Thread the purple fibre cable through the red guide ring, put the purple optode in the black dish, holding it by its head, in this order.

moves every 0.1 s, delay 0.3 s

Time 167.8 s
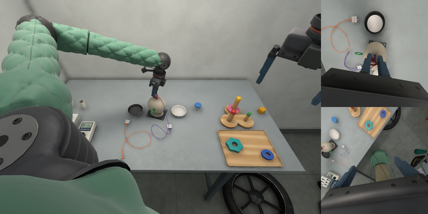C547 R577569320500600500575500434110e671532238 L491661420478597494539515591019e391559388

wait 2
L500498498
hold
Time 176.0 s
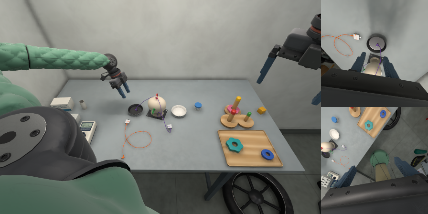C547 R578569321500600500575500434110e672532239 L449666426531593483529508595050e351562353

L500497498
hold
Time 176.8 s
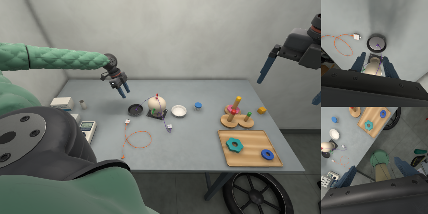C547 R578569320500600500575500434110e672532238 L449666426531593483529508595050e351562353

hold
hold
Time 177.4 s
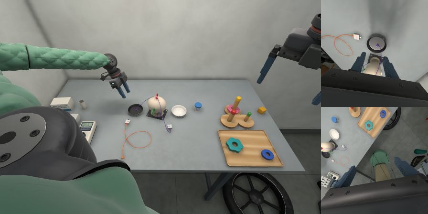C547 R578569320500600500575500434110e672532238 L449666426531593483529508595050e351562353

hold
hold
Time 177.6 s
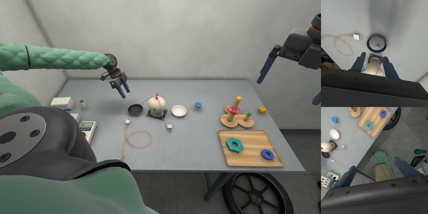C547 R578569320500600500575500434110e672532238 L449666426531593483529508595050e351562353

done
